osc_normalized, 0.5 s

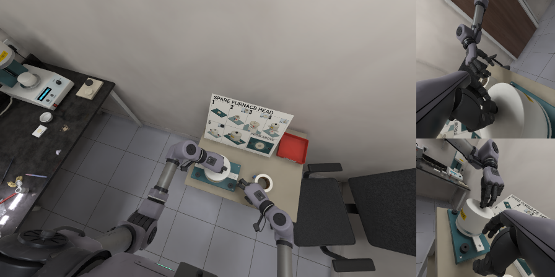R 309 -129 955, 12 25 -96, 67 70 27, 56, tips 15 11 124, 24 82 126, 5 82 125, -11 40 66, -27 37 59. L 381 26 990, 27 -18 -95, 22 97 -12, 24, tips 14 -27 124, 22 -66 126, 5 -66 125, -11 -40 60, -27 -38 55. Base. Camera 213 18 1781, 34 11 -93, 31 -95 0

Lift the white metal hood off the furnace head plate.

[0.026, -0.034, 0.043, -0.229, -0.218, 0.264, -0.17, 0.000, 0.000, 0.000, 0.000, 0.000, 0.000, 0.000, 0.000, 0.000, 0.000, 0.000, 0.000, 0.000, 0.000, 0.000, -0.010, 0.161, 0.539, 0.000, 0.000, 0.000, 0.83, 0.013, -0.057, -0.044, 0.000, 0.032, -0.018, 0.000, 0.032, -0.019, -0.001, -0.011, -0.016, -0.001, -0.007, -0.017, 0.000, 0.000, 0.000]
